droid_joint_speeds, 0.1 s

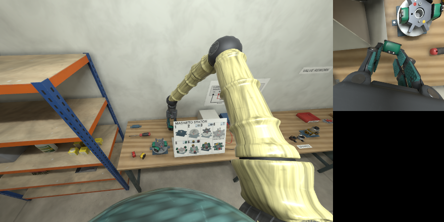R joints 116 13 17 91 -28 -44 51, 746 -192 150, -23 4 -97, 48 88 -8, 39. Torso joints 842. Base. Camera 133 -19 878, 73 -15 -66, -21 -98 0

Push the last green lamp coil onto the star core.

[-0.30, -0.04, 0.13, -0.09, 0.22, 0.24, 0.13, 0.74, -0.006, 0.000, 0.000, 0.00]
